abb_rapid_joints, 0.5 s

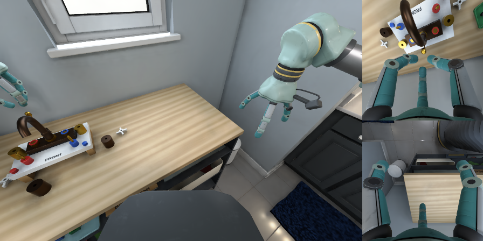R joints 105 54 -83 110 -123 133 100, 439 -281 202, 0 0 -100, 0 100 0, 142, tips 0 -82 147, 71 41 147, -71 41 147. L joints 120 65 -98 69 -138 142 79, 472 534 256, 4 -5 -100, -63 78 -6, 24, tips 0 20 146, 17 -10 146, -17 -10 147. Torso joints 310. Base. Camera 107 0 510, 72 -1 -69, -1 -100 0
T_ROB_R: MoveAbsJ [105.1,53.8,-82.7,109.7,-123.4,132.6,99.7], vmax, fine, tool0;
T_ROB_R: g_MoveTo 142.1;
T_ROB_R: Set_thumb [0.0,-81.8,146.7];
T_ROB_R: Set_index [70.7,40.8,146.7];
T_ROB_R: Set_middle [-70.7,40.8,146.7];
T_ROB_L: MoveAbsJ [120.4,64.5,-98.1,68.7,-137.8,142.2,78.7], vmax, fine, tool0;
T_ROB_L: g_MoveTo 23.6;
T_ROB_L: Set_thumb [0.0,20.0,146.0];
T_ROB_L: Set_index [17.1,-9.6,146.3];
T_ROB_L: Set_middle [-17.2,-9.9,146.5];
Set_torso [310.3];
Set_base [0.0,0.0,0.0];

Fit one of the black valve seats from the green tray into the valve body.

T_ROB_L: MoveAbsJ [110.7,69.1,-96.9,53.3,-134.7,128.3,71.5], vmax, fine, tool0;
T_ROB_L: g_MoveTo 23.8;
T_ROB_L: Set_thumb [0.0,19.2,146.0];
T_ROB_L: Set_index [16.4,-9.8,146.2];
T_ROB_L: Set_middle [-17.3,-9.9,146.5];
Set_base [0.0,-0.2,0.0];
